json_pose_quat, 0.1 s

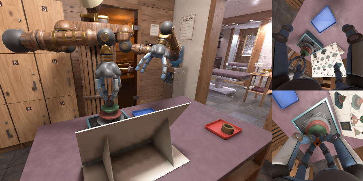R 666 -6 230, 0 0 -100, 43 -90 1, 22, tips 0 -21 177, 20 -1 177, 1 21 178, -22 0 178. L 579 278 318, 6 -34 -94, -15 93 -34, 195, tips 0 110 179, 110 0 179, 0 -110 179, -110 0 178. Base. Camera 1294 -85 469, -89 32 -32, 34 94 1
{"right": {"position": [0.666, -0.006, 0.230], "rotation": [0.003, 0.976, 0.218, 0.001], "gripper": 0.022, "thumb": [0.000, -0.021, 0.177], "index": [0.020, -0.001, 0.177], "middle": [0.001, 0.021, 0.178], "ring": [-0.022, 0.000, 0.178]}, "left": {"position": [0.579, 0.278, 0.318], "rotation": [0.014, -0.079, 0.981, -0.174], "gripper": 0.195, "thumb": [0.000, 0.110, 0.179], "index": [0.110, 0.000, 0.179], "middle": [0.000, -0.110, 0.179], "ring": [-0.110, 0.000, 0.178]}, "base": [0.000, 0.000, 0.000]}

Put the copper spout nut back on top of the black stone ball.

{"right": {"position": [0.665, -0.006, 0.230], "rotation": [0.002, 0.975, 0.222, 0.000], "gripper": 0.009, "thumb": [0.000, -0.020, 0.177], "index": [0.019, 0.000, 0.176], "middle": [0.001, 0.019, 0.177], "ring": [-0.020, 0.000, 0.177]}, "left": {"position": [0.579, 0.278, 0.319]}}
